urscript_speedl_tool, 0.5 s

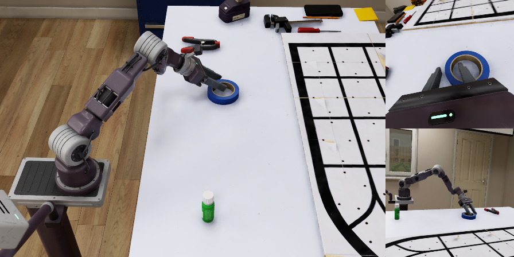R 88 1051 1299, 75 63 20, 26 0 -96, 50. Camera 1073, -1 70 71, 100 1 0

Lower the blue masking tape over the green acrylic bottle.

speedl(in_tool([-0.001, 0.000, 0.001, 0.00, 0.00, 0.00]), a=5)
rq_move(255)
